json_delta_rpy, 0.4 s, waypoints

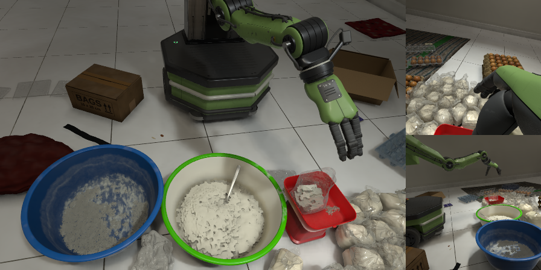R 729 81 406, 5 42 -91, 100 -6 2, 96, tips 15 -12 123, 21 106 124, 4 106 125, -13 107 122. Camera 1076 -323 794, -69 18 -70, 20 98 5

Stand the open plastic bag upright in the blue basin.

{"arm": {"position": {"x": 0.2, "y": -0.1, "z": -102.1}, "rotation": {"roll": -0.1, "pitch": 0.0, "yaw": -0.1}}}
